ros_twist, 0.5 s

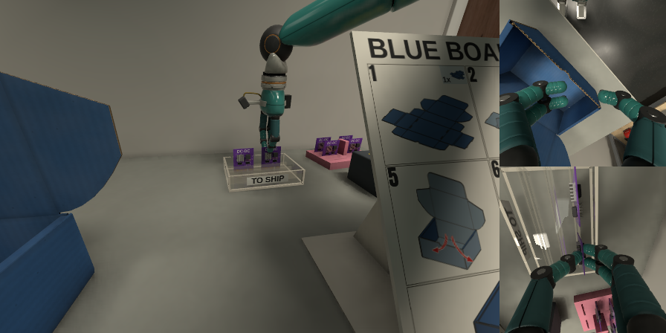R 442 -507 923, 8 -8 -99, 75 -65 11, 0, tips 0 -8 146, 12 8 147, -12 8 147. L 411 138 997, 0 0 -100, -2 100 0, 40, tips 0 29 130, 12 -28 130, -12 -28 130. Base. Head -51 22. Camera 166 -73 1069, 58 -73 -37, -78 -62 0

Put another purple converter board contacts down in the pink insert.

right_twist: {linear: {x: -0.001, y: 0.000, z: 0.019}, angular: {x: 0.00, y: 0.00, z: 0.00}}
right_gripper: {position: 0.000}
right_thumb: {thumb_x: 0.000, thumb_y: 0.027, thumb_z: -0.016}
right_index: {index_x: 0.000, index_y: -0.019, index_z: -0.010}
right_middle: {middle_x: 0.000, middle_y: -0.018, middle_z: -0.010}
left_twist: {linear: {x: 0.000, y: 0.000, z: 0.000}, angular: {x: 0.00, y: 0.00, z: 0.00}}
left_gripper: {position: 0.040}
left_thumb: {thumb_x: 0.000, thumb_y: 0.000, thumb_z: 0.000}
left_index: {index_x: 0.000, index_y: 0.000, index_z: 0.000}
left_middle: {middle_x: 0.000, middle_y: 0.000, middle_z: 0.000}
cmd_vel: {linear: {x: 0.000, y: 0.000}, angular: {z: 0.000}}
head: {pan: 0.00, tilt: 0.00}
